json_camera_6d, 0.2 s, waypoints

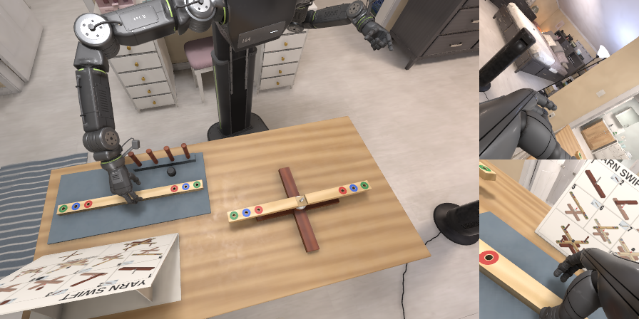R -340 105 741, 12 46 88, 20 86 -47, 46, tips 13 10 104, 20 68 106, 5 69 106, -8 33 55, -18 32 50. L 510 -426 810, -36 80 -48, -91 -41 0, 61, tips 13 11 103, 13 -89 104, 5 -37 62, -8 -34 56, -18 -33 50. Base. Camera 767, 1 -48 -88
{"right": {"position": [-0.340, 0.105, 0.741], "rotation": [0.971, -0.237, -0.014, 0.202, 0.857, -0.474], "gripper": 0.046, "thumb": [0.013, 0.010, 0.104], "index": [0.020, 0.068, 0.106], "middle": [0.005, 0.069, 0.106], "ring": [-0.008, 0.033, 0.055], "little": [-0.018, 0.032, 0.050]}, "left": {"position": [0.510, -0.426, 0.810], "rotation": [0.200, -0.438, -0.876, -0.911, -0.413, -0.002], "gripper": 0.061, "thumb": [0.013, 0.011, 0.103], "index": [0.013, -0.089, 0.104], "middle": [0.005, -0.037, 0.062], "ring": [-0.008, -0.034, 0.056], "little": [-0.018, -0.033, 0.050]}, "base": [0.000, 0.000, 0.000]}

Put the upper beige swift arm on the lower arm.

{"right": {"position": [-0.341, 0.114, 0.755], "rotation": [0.971, -0.237, -0.015, 0.202, 0.857, -0.474], "gripper": 0.046, "thumb": [0.013, 0.010, 0.104], "index": [0.020, 0.068, 0.106], "middle": [0.005, 0.069, 0.106], "ring": [-0.008, 0.033, 0.055], "little": [-0.018, 0.032, 0.049]}, "left": {"position": [0.510, -0.426, 0.810], "rotation": [0.201, -0.439, -0.876, -0.911, -0.413, -0.002], "gripper": 0.060, "thumb": [0.013, 0.010, 0.103], "index": [0.013, -0.089, 0.104], "middle": [0.005, -0.037, 0.062], "ring": [-0.008, -0.034, 0.055], "little": [-0.018, -0.032, 0.050]}, "base": [0.000, 0.000, 0.000]}
